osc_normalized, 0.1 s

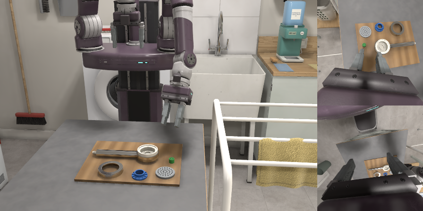R 284 40 336, 0 0 -100, 0 100 0, 94. L 532 224 125, 56 -17 -81, -28 -96 1, 36. Base. Camera 1508 302 574, -92 -11 -37, -11 99 -1

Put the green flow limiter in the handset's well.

[0.000, 0.000, 0.000, 0.000, 0.000, 0.000, -1.00, 0.109, -0.003, -0.062, 0.000, 0.000, 0.000, 0.23, 0.000, 0.000, 0.000]
